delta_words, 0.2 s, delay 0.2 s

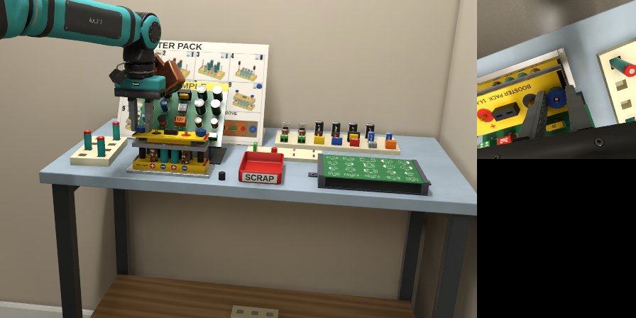R -222 356 1292, 0 100 0, -97 0 23, 24. Camera 1312, 1 32 95, 100 -3 0

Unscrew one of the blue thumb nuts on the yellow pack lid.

R right 0 ccw 54 close 24
